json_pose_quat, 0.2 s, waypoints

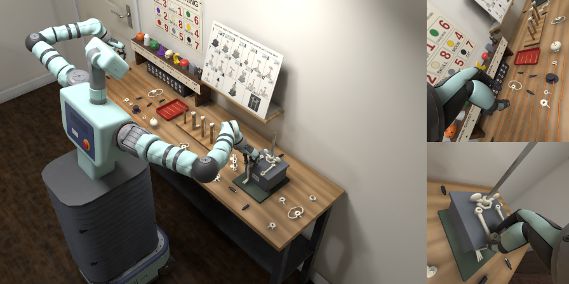R 464 -471 123, 6 4 -100, 44 -90 -1, 13, tips 13 21 105, 13 57 105, 6 36 57. L 404 424 250, 0 -1 -100, -82 57 0, 14, tips 13 -21 105, 13 -58 106, 6 -37 62. Base. Camera -503 -1279 1409, 50 54 -68, 74 -67 1
{"right": {"position": [0.464, -0.471, 0.123], "rotation": [0.015, -0.973, -0.226, -0.034], "gripper": 0.013, "thumb": [0.013, 0.021, 0.105], "index": [0.013, 0.057, 0.105], "middle": [0.006, 0.036, 0.057]}, "left": {"position": [0.404, 0.424, 0.250], "rotation": [0.002, 0.463, -0.886, 0.002], "gripper": 0.014, "thumb": [0.013, -0.021, 0.105], "index": [0.013, -0.058, 0.106], "middle": [0.006, -0.037, 0.062]}, "base": [0.000, 0.000, 0.000]}

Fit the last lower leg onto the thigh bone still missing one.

{"right": {"position": [0.464, -0.471, 0.128], "rotation": [0.015, -0.972, -0.230, -0.033], "thumb": [0.014, 0.021, 0.105], "middle": [0.006, 0.036, 0.059]}, "left": {"rotation": [0.003, 0.463, -0.886, 0.003], "middle": [0.006, -0.037, 0.063]}}
